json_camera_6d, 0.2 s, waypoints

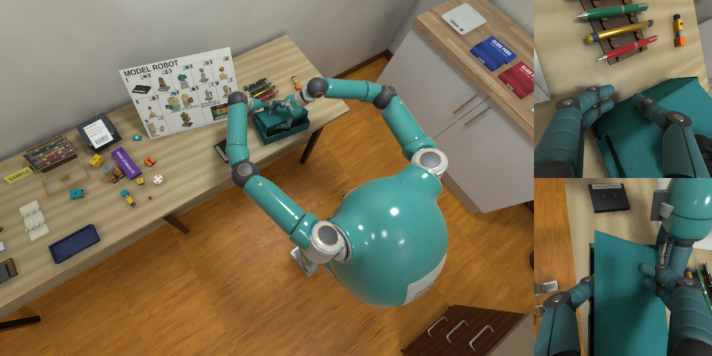R 36 -249 1155, -62 34 71, -39 -91 9, 50, tips 0 -34 146, 12 32 146, -12 35 146. L -28 -310 1231, 35 -10 93, 91 -18 -36, 24, tips 0 21 146, 12 -20 147, -12 -20 147. Base. Camera 1877, 7 -34 -94
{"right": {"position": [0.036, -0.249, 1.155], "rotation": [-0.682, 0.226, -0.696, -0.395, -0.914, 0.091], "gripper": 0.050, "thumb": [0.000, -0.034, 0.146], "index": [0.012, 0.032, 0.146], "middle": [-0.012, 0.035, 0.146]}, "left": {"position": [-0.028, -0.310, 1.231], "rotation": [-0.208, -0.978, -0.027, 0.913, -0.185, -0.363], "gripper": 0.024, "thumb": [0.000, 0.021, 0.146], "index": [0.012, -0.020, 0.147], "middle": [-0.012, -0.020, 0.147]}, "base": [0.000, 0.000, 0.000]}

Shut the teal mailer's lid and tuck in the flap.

{"right": {"position": [0.037, -0.244, 1.166], "rotation": [-0.674, 0.248, -0.695, -0.390, -0.920, 0.049], "gripper": 0.036, "thumb": [0.000, -0.030, 0.146], "index": [0.012, 0.031, 0.147], "middle": [-0.012, 0.032, 0.146]}, "left": {"position": [-0.028, -0.309, 1.232], "rotation": [-0.206, -0.978, -0.027, 0.914, -0.182, -0.364], "gripper": 0.026, "thumb": [0.000, 0.022, 0.145], "index": [0.012, -0.020, 0.147], "middle": [-0.012, -0.021, 0.147]}, "base": [0.000, 0.000, 0.000]}
